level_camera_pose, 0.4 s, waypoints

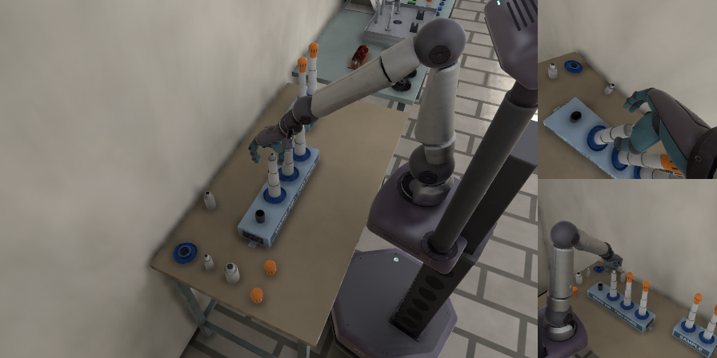R -51 864 803, -1 100 -1, -96 -1 29, 58, tips 15 10 124, 24 83 125, 7 83 125, -10 41 59, -22 40 53. Base. Camera 1884, -4 77 64, 100 6 0
R487716451499600499404499529058t500500500i500500500m500500500r500500500l500500500 B500500500

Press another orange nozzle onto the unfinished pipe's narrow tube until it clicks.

R478734417500600500400500500060t500499500i499503500m500502500r500499507l501499506
